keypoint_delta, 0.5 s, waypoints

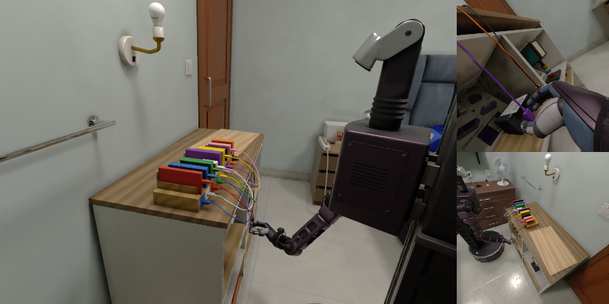R 126 705 908, -98 12 17, 17 -1 99, 27, tips 12 19 104, 20 60 105, 5 59 105, -8 34 55, -18 33 50. Base. Camera 1214, 1 34 94, 100 -3 0

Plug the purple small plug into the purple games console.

R500500502501500509499500491t500504500i500495500m500495500r500500500l501500498 B500500500
